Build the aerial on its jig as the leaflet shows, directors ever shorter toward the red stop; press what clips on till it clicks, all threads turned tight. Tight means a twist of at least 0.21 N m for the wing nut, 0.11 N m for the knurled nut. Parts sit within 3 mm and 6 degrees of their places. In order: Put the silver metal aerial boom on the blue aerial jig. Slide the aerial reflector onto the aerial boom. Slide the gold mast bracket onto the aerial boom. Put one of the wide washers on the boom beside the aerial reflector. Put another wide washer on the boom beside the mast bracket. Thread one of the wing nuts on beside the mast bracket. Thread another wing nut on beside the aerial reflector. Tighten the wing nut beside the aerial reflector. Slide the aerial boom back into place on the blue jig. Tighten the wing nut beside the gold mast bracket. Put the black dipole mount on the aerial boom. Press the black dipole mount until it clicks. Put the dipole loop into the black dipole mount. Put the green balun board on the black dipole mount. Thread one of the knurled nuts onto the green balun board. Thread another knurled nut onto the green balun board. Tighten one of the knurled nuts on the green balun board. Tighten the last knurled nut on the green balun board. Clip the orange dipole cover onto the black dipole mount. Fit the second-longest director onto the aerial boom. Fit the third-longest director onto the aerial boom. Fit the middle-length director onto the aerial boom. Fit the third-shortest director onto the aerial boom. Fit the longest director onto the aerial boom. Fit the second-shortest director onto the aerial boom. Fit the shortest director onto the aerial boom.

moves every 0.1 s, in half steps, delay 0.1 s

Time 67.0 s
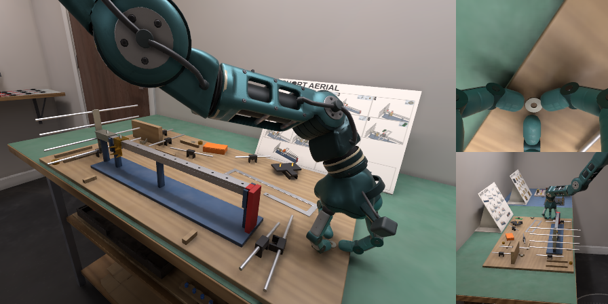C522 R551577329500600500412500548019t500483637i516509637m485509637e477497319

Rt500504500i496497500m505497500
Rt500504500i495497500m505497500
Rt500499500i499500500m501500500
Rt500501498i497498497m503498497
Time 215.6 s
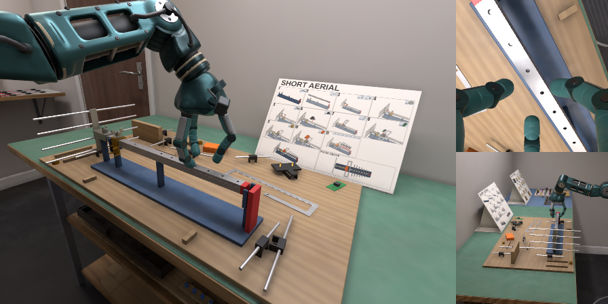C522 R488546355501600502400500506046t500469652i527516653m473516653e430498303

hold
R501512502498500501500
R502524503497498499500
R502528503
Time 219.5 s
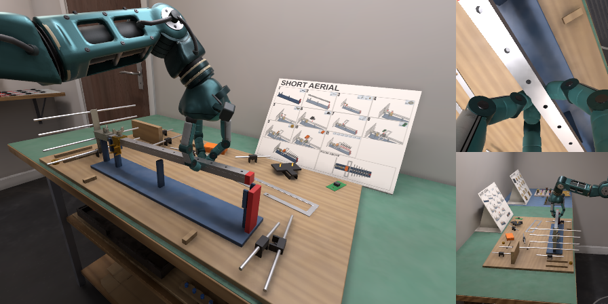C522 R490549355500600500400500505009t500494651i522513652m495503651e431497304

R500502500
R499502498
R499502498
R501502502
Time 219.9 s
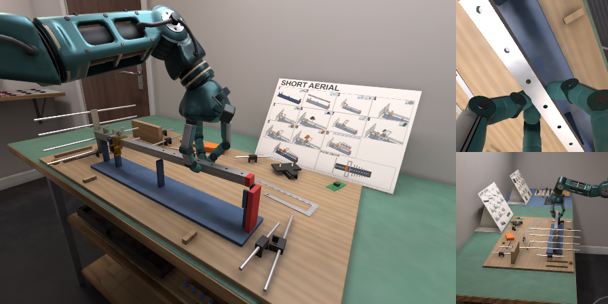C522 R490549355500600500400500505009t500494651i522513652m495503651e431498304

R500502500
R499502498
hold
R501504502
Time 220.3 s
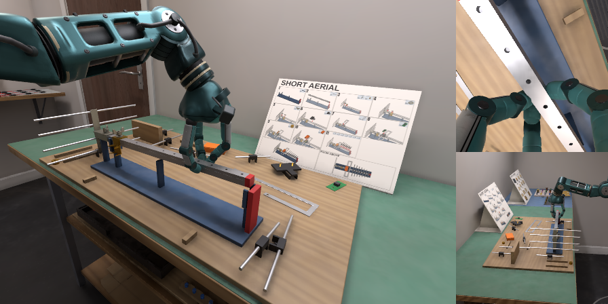C522 R490549355500600500400500505009t500494651i522513652m495503651e431498304

R500504500
R499506498
R499510498
R502512499
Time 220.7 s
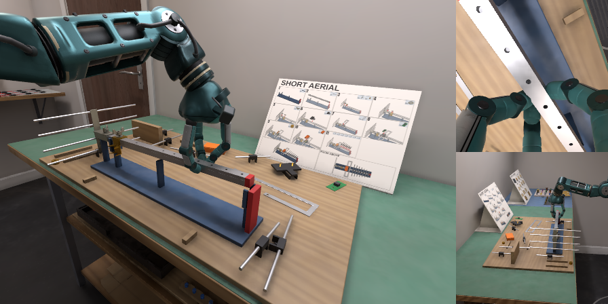C522 R490550355500600500400500505009t500494651i522513652m495503651e431497304

R502516499
R503518498
R507518496i468482480
R508516495
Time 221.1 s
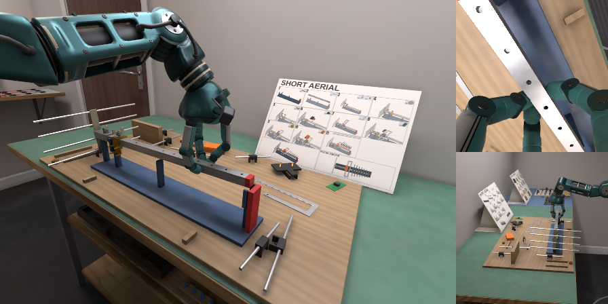C522 R490550355501600501400501505008t500495651i522513651m495503651e431497304

R510516494
R509516492498500501500
R507518493
hold
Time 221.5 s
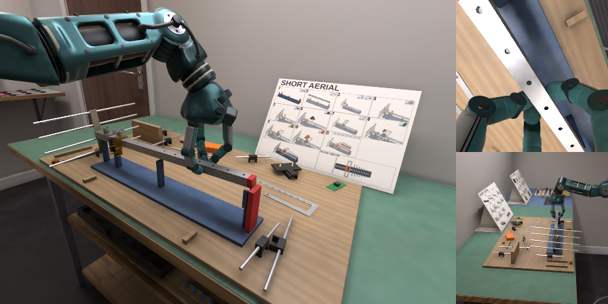C522 R491550354500600500400500505008t500495651i522513651m495503651e432497304

R504520495
Rt500522485m528484475
Rt500511491i476486487m518490485
Rt500491499i492495497m496502497
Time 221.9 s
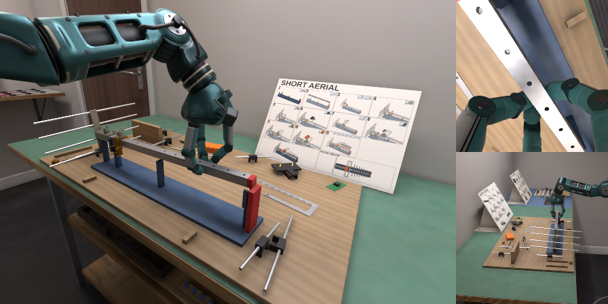C522 R491550354501600500400501505008t500495651i522513651m495503651e432497304

Rt500476502i504502501m480511501
Rt500474503i505503501m478513503
Rt500480502i506504501m478512503
Rt500494500m491505501
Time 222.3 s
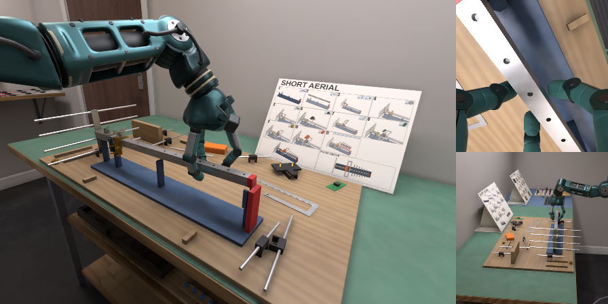C522 R492553354500600500400500505045t500468652i526515652m474515652e432497304

Ri501501500m498501500
R498500501t500502500m502499500
hold
hold
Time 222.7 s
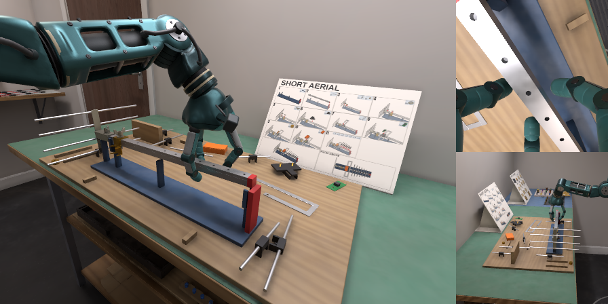C522 R491553354500600500400500505048t500468652i528516652m472516652e432497304

hold
hold
R498488501498500497500
R499478503497498492500
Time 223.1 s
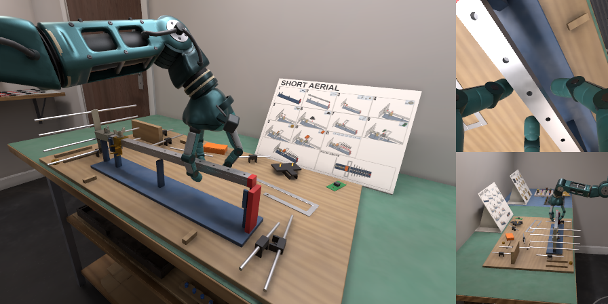C522 R492553354500600500400500505047t500468652i528516652m473516652e432497304

R499480503497498492500
R501488502
R501494502
hold
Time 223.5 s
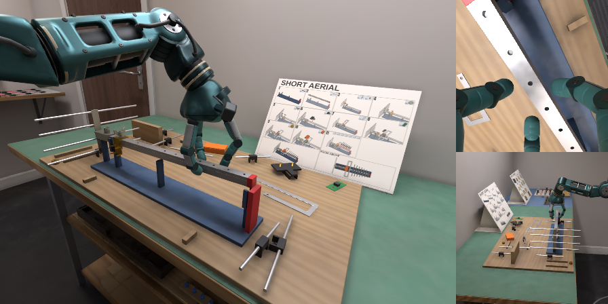C522 R492549354504600498400505504047t500468652i528516652m473516652e431498304

hold
Rt500502500i498499500m502499500
Rt500504500i496498500m504498500
Rt500504500i496498500
Rt500504500i496498500m504498500
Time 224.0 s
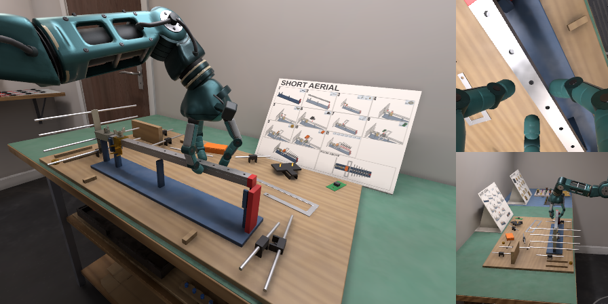C522 R492549354504600498400504504041t500472652i525514652m475514652e431498304

Rt500504500i499499500m504498500
Rt500504500i501500500m504498500
Rt500504500m504498500
Rt500504500m504498500
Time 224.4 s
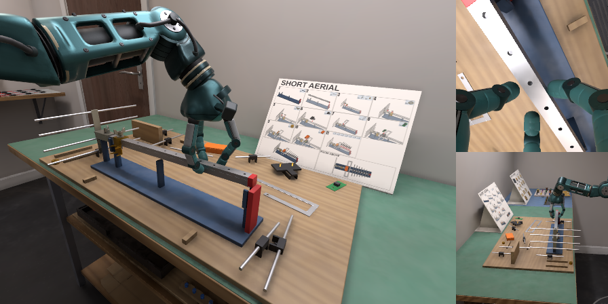C522 R492549354504600498400504504034t500477652i525514653m480512652e431498304

Rt500504500m504498500
Rt500504500m504498500
Rt500504500m504498500
Rt500504500m504498500
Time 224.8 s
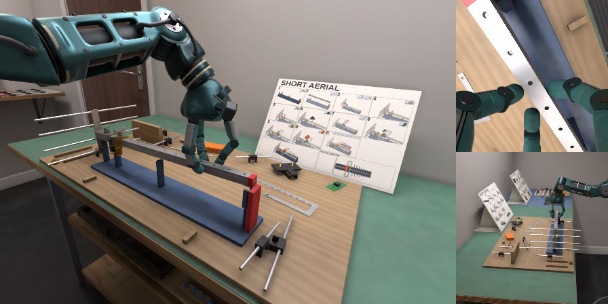C522 R492549354504600498400504504028t500481652i525514653m484509652e431498304

Rt500504500m504498500
Rt500504500m504498500
Rt500504500m504497500
Rt500504500m504497500
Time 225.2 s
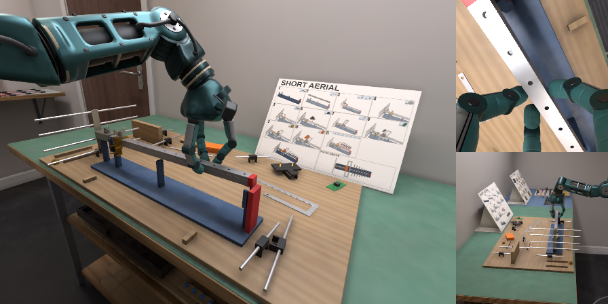C522 R492549354504600498400504504020t500487652i525514653m489507653e431498304

Rt500504500m505497500
Rt500504500m505497500
Rt500504500m505497500
Rt500505500m501499499
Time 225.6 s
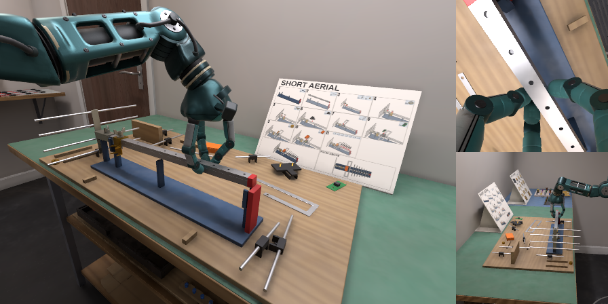C522 R492549354504600498400504504014t500491653i525515653m493504654e431498304

Rt500504498i494496498m507496496
Rt500511493i484491493m516491489
Rt500516489i476486488m523486482
Rt500517489i477487488m523486482
Rm523486481
R498498501t500517489i477487487m524486481
Ri476486487
R495498503t500518488i476486486m525486480
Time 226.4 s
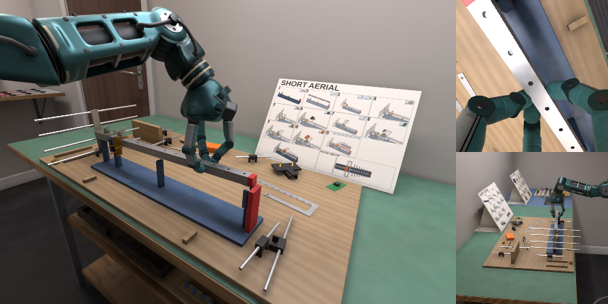C522 R492549354504600498400504504009t500494651i522513651m495503652e431498304

R490500504i475486486m525485479
Rt500519488m526485479
R496502498500502500500i474485485m526485478
R499502498501502502500t500520487i473485484m527484477
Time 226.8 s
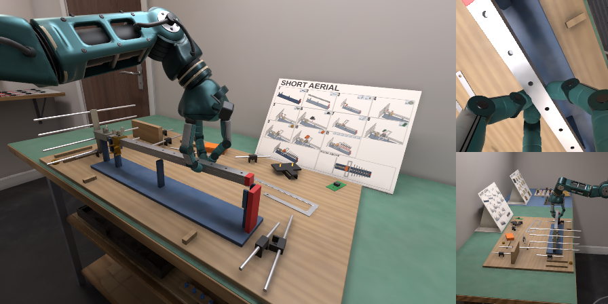C522 R490549355504600498400504504009t500494651i522513651m495503652e430498304

R499502498
R499502498t500520486i472484483m528484476
Rt500521486
R499502498i471483483m529483475
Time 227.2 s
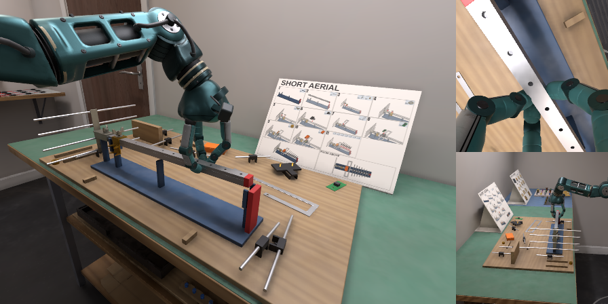C522 R490549354504600499400504505009t500494651i522513651m495503652e430498304

R498502497t500522485i471483482m529483474
R499500498500502500500
Ri470482481m530483473
R500500500
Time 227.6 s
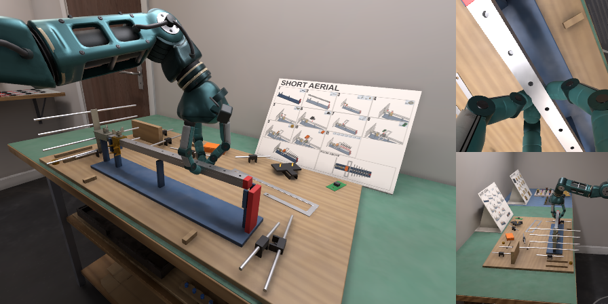C522 R490550354503600499400504505009t500494651i522513651m495503652e430498304

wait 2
R500502500
R501502502501500502500
R503502501
R503502501
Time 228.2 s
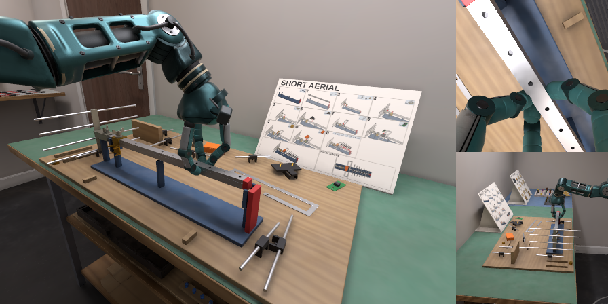C522 R490550354503600499400503506009t500494651i522513651m495503652e430498304

R500504500501500502500
R500506500
R502508499501500502500
R502506499
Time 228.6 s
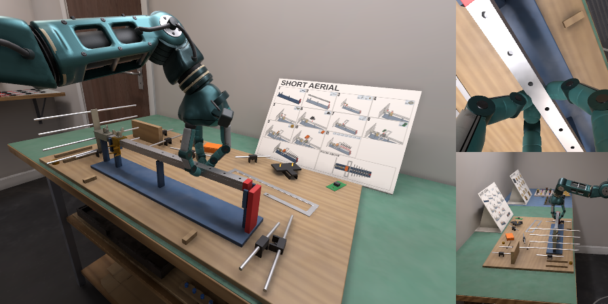C522 R490551354502600499400502506009t500494651i522513651m495503652e430498304

R500504500
hold
hold
hold
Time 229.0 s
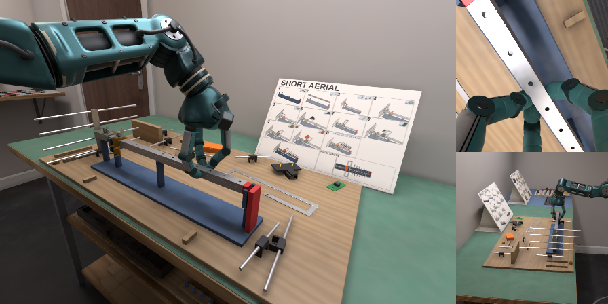C522 R490552354501600500400501506009t500494651i522513651m495503652e430498303

R504500500501500502500
R506502499
R507502496
R507500496
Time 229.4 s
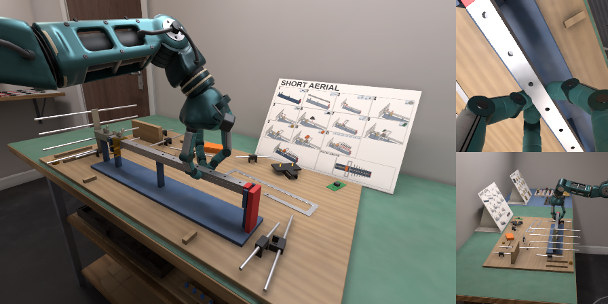C522 R490552354500600500400500506009t500494651i522513651m495503652e431498304

R508502497
hold
Rt500511491i477487488m519489484
Rt500491499i492496497m497502496
Rt500477502i503502501m480511501
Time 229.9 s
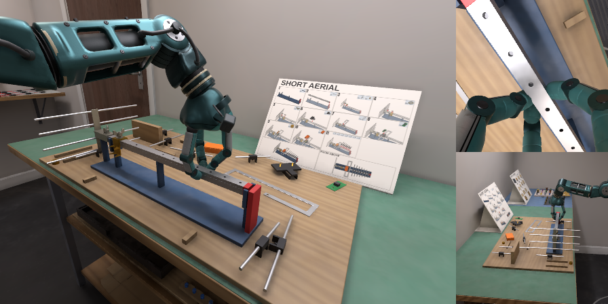C522 R490553354500600500400500506010t500493650i522513651m495503651e431498303

Rt500476503i505503501m477513502
Rt500483502i505503501m479512502
Rt500494500i504502500m491505500
Rt500499500i501501500m498501500
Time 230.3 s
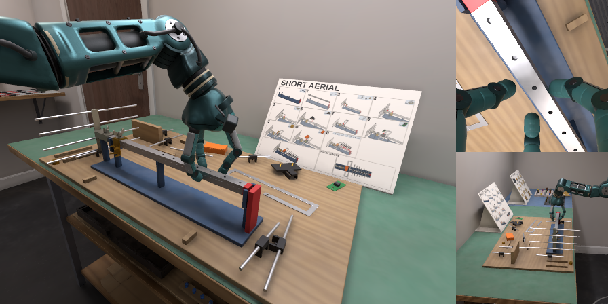C522 R492553353501600500400501506047t500469653i527516652m472516652e431498303

Rm501499500
hold
hold
R499498498
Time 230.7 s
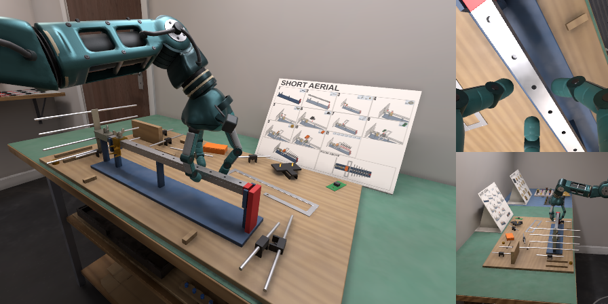C522 R491553353501600500400501506048t500469653i528516652m472516652e431498303

R499496498t500503500i498499500m502499500
Rt500505500i496498500m504498500
Rt500505500i496498500
Rt500505500i496498500m503498500
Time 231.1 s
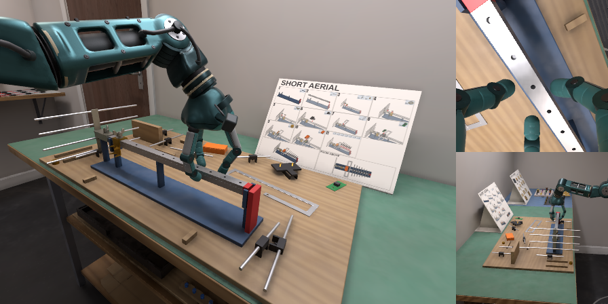C522 R491552353501600500400501506041t500472652i526515652m475515652e431498303

Rt500505500i496498500m503498500
Rt500505500i499500500m503498500
Rt500505500m503498500
Rt500505500i501500500m504498501
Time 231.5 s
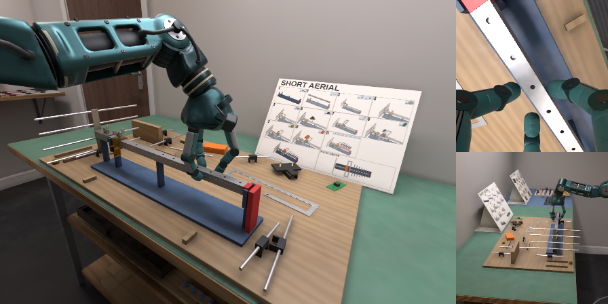C522 R491552353501600500400501506033t500479652i524514653m478513652e431498303

Rt500505500
Rt500505500m504498500
Rt500505500m505497500
Rt500505500m505497500
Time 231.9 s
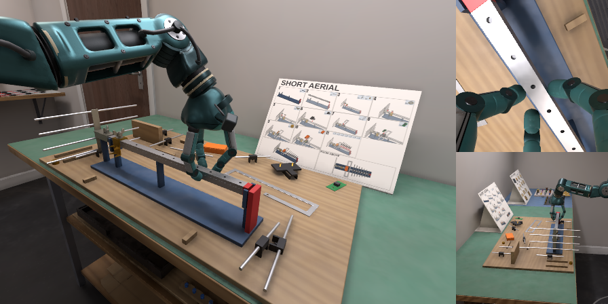C522 R491552353501600500400501506028t500484653i525514653m482511653e431498303

Rt500505500m505497500
Rt500505500m505497500
Rt500505500m505497500
Rt500505500m505497500
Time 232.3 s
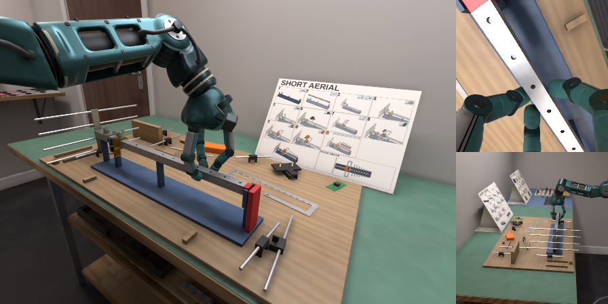C522 R491552353501600500400501506018t500491653i525514653m488507653e431498303

Rm506497499
R500500500m506497499
Rt500507496i492495497m508496495
Rt500517490i479488490m519489486
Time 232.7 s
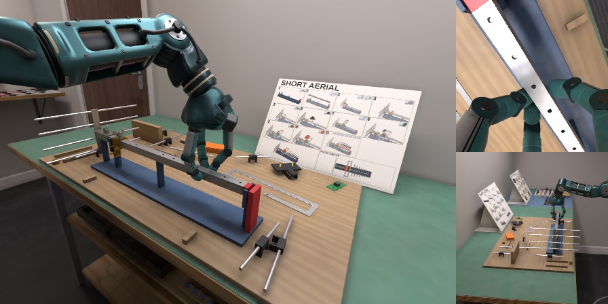C522 R491552353501600500400501506012t500494653i524514652m493504653e431498303

Rt500524484i470483483m527484477
Rt500519488i476486487m522487483
hold
R500496500
hold
R502496499
R505496497
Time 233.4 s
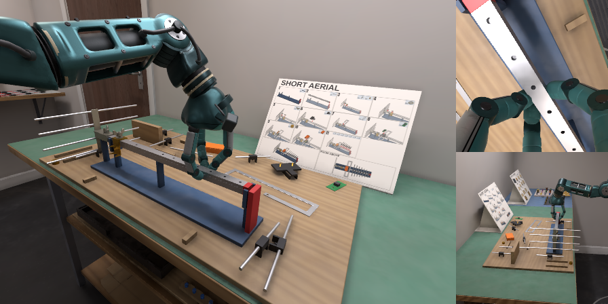C522 R491552353501600500400501506009t500495652i523513652m494503652e431498303

R507496496
R508498495t500520487i476486486m523487482
R508500495t500522485i473484484m525485479
Rt500524483i470483481m528484475
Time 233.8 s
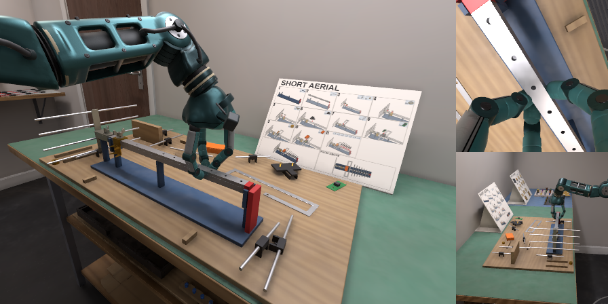C522 R492552353501600500400501506009t500495652i523513652m494503652e432498303

R505500497t500525482i469482480m529483474
hold
hold
R503500498
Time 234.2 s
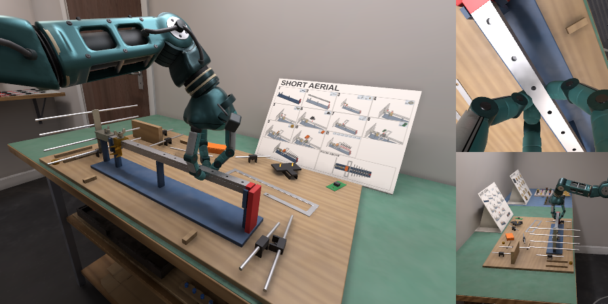C522 R492552352500600500400500506009t500495652i522513652m494503651e432498303

R503502498
hold
R503502498m528484475
Rt500515489i475486487m519489484
Rt500495497i489494496m499500496
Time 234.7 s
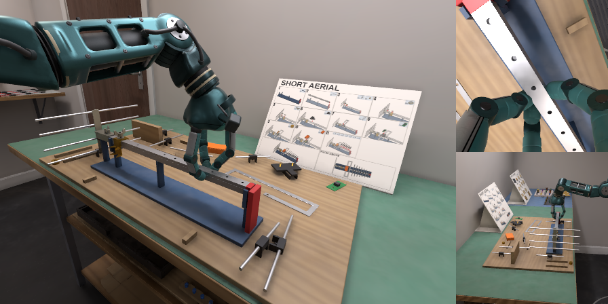C522 R492552352500600500400500506009t500495652i522513652m494503651e432498303

Rt500481500i499499500m485509501
Rt500479502i500500501m484510502
R503500501t500482502m483510503
Rt500494501m493504501
